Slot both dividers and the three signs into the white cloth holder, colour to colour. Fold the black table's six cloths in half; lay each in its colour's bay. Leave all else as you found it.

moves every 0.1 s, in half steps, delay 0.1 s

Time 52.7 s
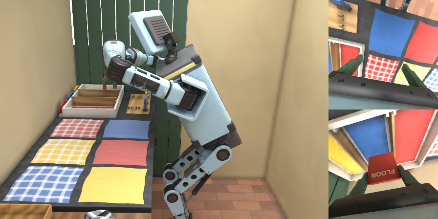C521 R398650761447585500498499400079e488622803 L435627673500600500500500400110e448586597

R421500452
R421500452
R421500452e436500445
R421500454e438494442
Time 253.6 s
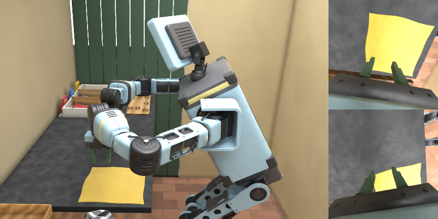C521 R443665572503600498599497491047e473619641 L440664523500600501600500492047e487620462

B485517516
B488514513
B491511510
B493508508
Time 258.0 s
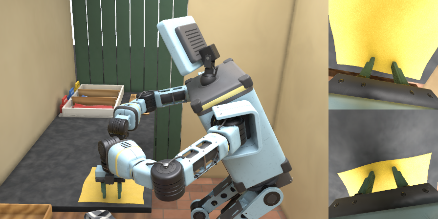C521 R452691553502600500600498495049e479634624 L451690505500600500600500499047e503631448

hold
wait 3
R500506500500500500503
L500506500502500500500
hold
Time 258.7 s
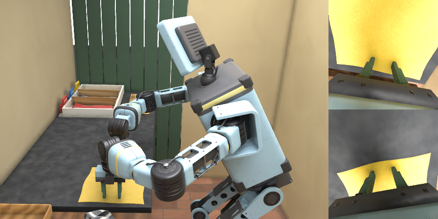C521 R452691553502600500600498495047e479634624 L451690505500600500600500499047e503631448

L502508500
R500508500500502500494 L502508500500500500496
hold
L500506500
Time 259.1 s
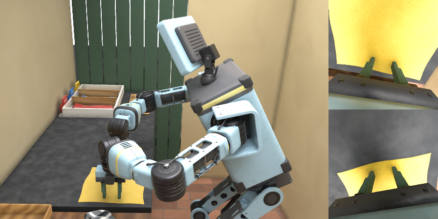C521 R452691553502600500600498495047e479634624 L451690505499600500600501499045e504631448

R498506500
R498506500500500500495 L498506500500500500494
hold
hold
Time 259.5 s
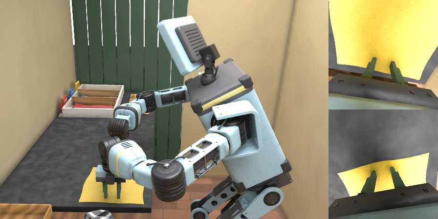C521 R452691553502600500600498495039e479634623 L452690505499600500600501499038e504631448

R496508500
R498508500500500500495 L500508500500500500496
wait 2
R498506500 L498506500
R498506500500500500494 L498506500500500500494
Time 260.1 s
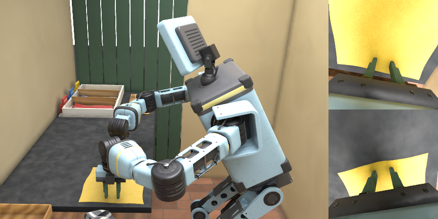C521 R452691553502600500600498495035e479634623 L452690506499600500600501499035e504631448

hold
R498508500
hold
R498506500500500500495 L500508498502500498495
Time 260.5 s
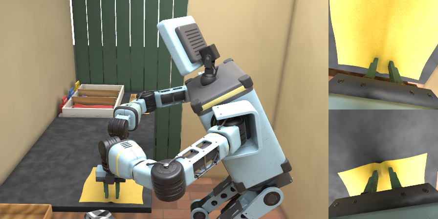C521 R452691553502600500600498495030e479634623 L451690506499600500600501499030e503631448

hold
R498508502 L500508498500500500500
hold
R498506502500500500495 L500506498500500500495
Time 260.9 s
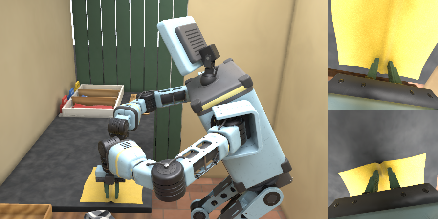C521 R452691553502600500600498495025e479634623 L451690506499600501600501499025e504631448

hold
R498508502
L500508498
R498508502500502500494 L500508498500500498495
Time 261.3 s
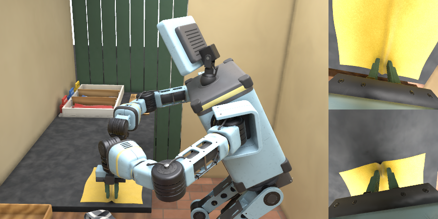C521 R452691553502600500600498495021e479634623 L451690506499600501600501499021e504631447

hold
hold
hold
R498506502500500500492 L500506500498500500492
R498506502500500500492 L500508500498500500492
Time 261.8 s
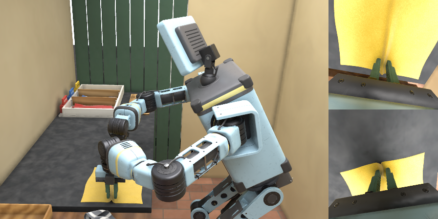C521 R452691553502600500600498494016e479634624 L451690506499600501600501499017e504631448

R498508502502500500495 L502508498500502498495
hold
hold
R500506502
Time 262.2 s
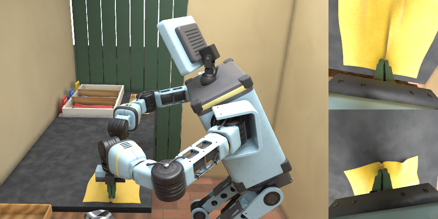C521 R452691553502600500600498495002e479634623 L451690506499600501600501498002e504631448

hold
hold
R500508502
L502506498
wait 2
R500502502 L502500498
R500496502 L502494498
R498484502 L500484498
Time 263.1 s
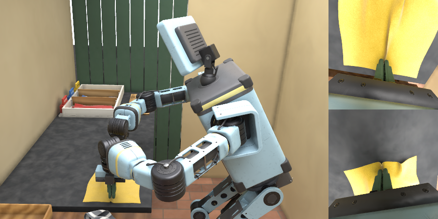C521 R452691553502600500600498495002e479634623 L451690506500600501600500498002e504631448

R498474502 L500474498
R500470504500500502500 L500470498
R500472504 L500470498
R500470502 L498468498498500500500
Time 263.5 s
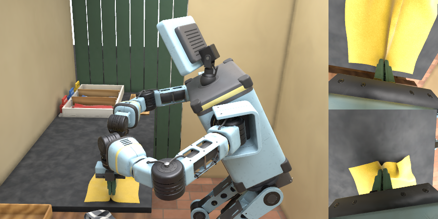C521 R452687553502600500600498495002e479632624 L452685506500600501600500498002e504630447

R500466500500502500500 L498466498
R500460502 L500460500
R500456502 L500454500
R500452502502500500500 L500450498
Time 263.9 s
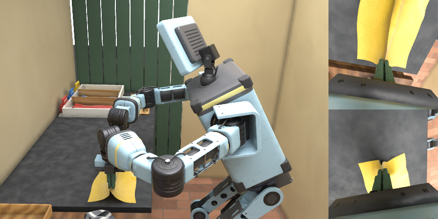C521 R452679553501600499600499494002e478628624 L451678506500600501600500498002e503627447

R500450500 L500450498
R502452498e498468496 L498450496
R506456496500504500500 L496454494500504500500
R515462489498514500500 L493460489500512500500
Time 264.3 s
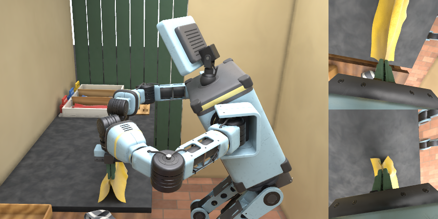C521 R452668553501600499600499494002e478622624 L451667505500600500600500498002e502622447

R521468481498522500500 L489468485498522500500
R526472478498524500500 L487474483498526500500
R526474476496526500500 L487474483500526500500
R526476474494526500500 L487474483500526500500
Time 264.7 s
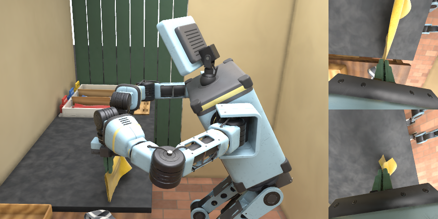C521 R456661549501600498598499480002e478619622 L449659503500600500599500484002e502620448

R526476474496526500500 L487474483500526500500
R526476472496526500500 L487476485500526500500
R526474470496526500500 L487474485500524500500e500482500
R526474470494526500500e503482480 L487474487500524500500
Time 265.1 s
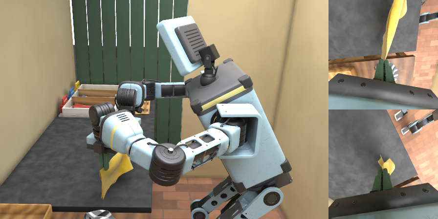C521 R461655543500600494592497461002e478617618 L447654499500600500594500465002e502617448

R524476470494526500500 L489474487500526500500
R524476470496526500500 L491476489500526500500e500478502
R522476467496524500500 L491476489500526500500e500474502
R520476469496522500500e508476478 L491476491500524502500e498480502
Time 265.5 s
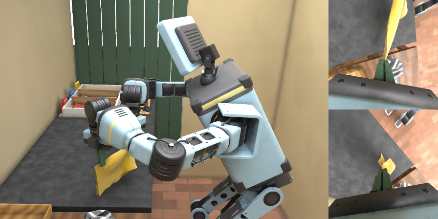C521 R467649536499600491583496444002e480614614 L444648496500600500585500448002e502613448

R518482475496520500500e507466488 L492482493500520500500
R513486481496514500500 L494486496500514500500
R507492488498510500500 L496492498500508500500
R502498494
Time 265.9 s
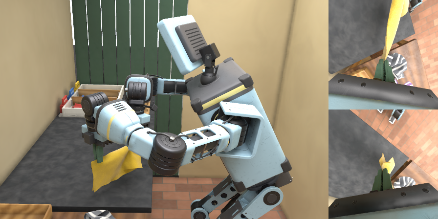C521 R470645530498599489574494433002e481608610 L443644495500600501576501435002e502609448

hold
hold
hold
L500500500500502500500
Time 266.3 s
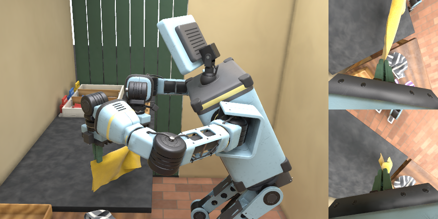C521 R471644530498599489572494431002e481608609 L442643495500600500575500434002e502609449

hold
hold
hold
hold
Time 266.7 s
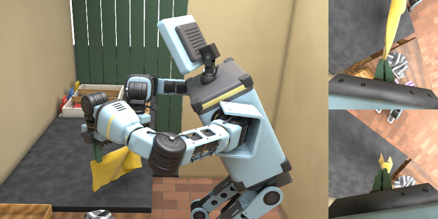C521 R471644530498599489572494431002e481608609 L442643495500600500575500434002e502609449

hold
B501499499
B504496496
R500500500 B507493492
